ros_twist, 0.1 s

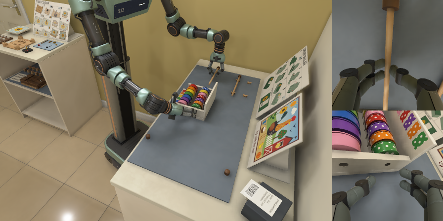R 565 -73 55, 31 75 -59, 87 3 49, 41, tips 0 -29 145, 12 29 146, -12 29 147. L 460 340 57, 2 -5 -100, 96 28 0, 3, tips 0 10 144, 12 -10 146, -12 -10 146. Base. Camera 1007 -758 782, -50 57 -66, 75 66 0

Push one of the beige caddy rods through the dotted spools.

right_twist: {linear: {x: 0.019, y: 0.050, z: -0.039}, angular: {x: -0.02, y: 0.00, z: 0.15}}
right_gripper: {position: 0.041}
right_thumb: {thumb_x: 0.000, thumb_y: 0.000, thumb_z: 0.000}
right_index: {index_x: 0.000, index_y: 0.000, index_z: 0.000}
right_middle: {middle_x: 0.000, middle_y: 0.000, middle_z: 0.000}
left_twist: {linear: {x: 0.000, y: 0.000, z: 0.000}, angular: {x: 0.00, y: 0.00, z: 0.00}}
left_gripper: {position: 0.000}
left_thumb: {thumb_x: 0.000, thumb_y: 0.000, thumb_z: 0.000}
left_index: {index_x: 0.000, index_y: 0.000, index_z: 0.000}
left_middle: {middle_x: 0.000, middle_y: 0.000, middle_z: 0.000}
cmd_vel: {linear: {x: 0.000, y: 0.000}, angular: {z: 0.00}}
